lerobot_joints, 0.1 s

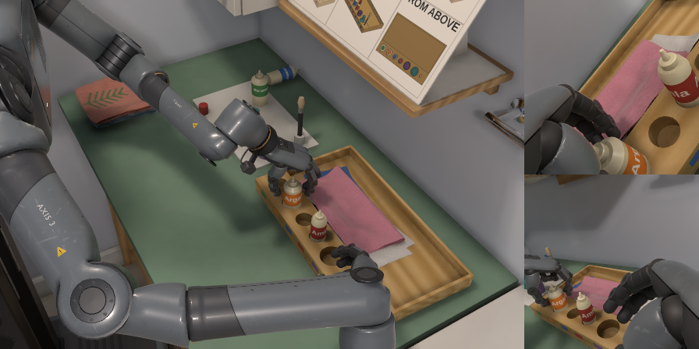R joints 18 54 -5 68 116 -83 -27, 527 -362 178, -32 70 -64, 87 48 8, 50, tips 16 14 124, 27 80 124, 6 80 125, -16 80 121. L joints 35 12 -63 82 1 -70 65, 564 -68 79, 2 4 -100, -99 14 -2, 47, tips 17 -14 123, 26 -78 125, 6 -77 125, -13 -42 58. Torso joints 744. Camera 261 -930 991, 19 70 -69, 96 -27 -1
{"right_j1.pos": 18.2, "right_j2.pos": 53.8, "right_j3.pos": -5.5, "right_j4.pos": 67.6, "right_j5.pos": 115.9, "right_j6.pos": -82.7, "right_j7.pos": -27.1, "right_grip.pos": 52, "right_thumb_x.pos": 16.4, "right_thumb_y.pos": 13.7, "right_thumb_z.pos": 123.5, "right_index_x.pos": 26.5, "right_index_y.pos": 79.8, "right_index_z.pos": 124.4, "right_middle_x.pos": 5.6, "right_middle_y.pos": 80.2, "right_middle_z.pos": 124.6, "right_ring_x.pos": -15.5, "right_ring_y.pos": 79.7, "right_ring_z.pos": 120.5, "left_j1.pos": 35.2, "left_j2.pos": 12.2, "left_j3.pos": -62.6, "left_j4.pos": 82.3, "left_j5.pos": 1.4, "left_j6.pos": -70.3, "left_j7.pos": 64.7, "left_grip.pos": 49, "left_thumb_x.pos": 16.8, "left_thumb_y.pos": -14.1, "left_thumb_z.pos": 123.5, "left_index_x.pos": 26.4, "left_index_y.pos": -78.0, "left_index_z.pos": 125.2, "left_middle_x.pos": 5.6, "left_middle_y.pos": -77.4, "left_middle_z.pos": 125.0, "left_ring_x.pos": -13.4, "left_ring_y.pos": -41.8, "left_ring_z.pos": 58.0, "t1.pos": 743.6}

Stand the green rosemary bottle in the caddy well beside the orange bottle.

{"right_j1.pos": 18.1, "right_j2.pos": 53.8, "right_j3.pos": -5.5, "right_j4.pos": 67.6, "right_j5.pos": 115.9, "right_j6.pos": -82.7, "right_j7.pos": -27.1, "right_grip.pos": 52, "right_thumb_x.pos": 16.5, "right_thumb_y.pos": 13.5, "right_thumb_z.pos": 123.5, "right_index_x.pos": 26.4, "right_index_y.pos": 79.9, "right_index_z.pos": 124.4, "right_middle_x.pos": 5.6, "right_middle_y.pos": 79.9, "right_middle_z.pos": 124.5, "right_ring_x.pos": -15.4, "right_ring_y.pos": 79.8, "right_ring_z.pos": 120.6, "left_j1.pos": 35.3, "left_j2.pos": 12.6, "left_j3.pos": -62.0, "left_j4.pos": 84.0, "left_j5.pos": 1.8, "left_j6.pos": -71.7, "left_j7.pos": 64.1, "left_grip.pos": 65, "left_thumb_x.pos": 16.8, "left_thumb_y.pos": -7.1, "left_thumb_z.pos": 123.5, "left_index_x.pos": 27.0, "left_index_y.pos": -86.1, "left_index_z.pos": 125.1, "left_middle_x.pos": 5.6, "left_middle_y.pos": -86.1, "left_middle_z.pos": 125.0, "left_ring_x.pos": -13.5, "left_ring_y.pos": -40.5, "left_ring_z.pos": 64.4, "t1.pos": 743.7}
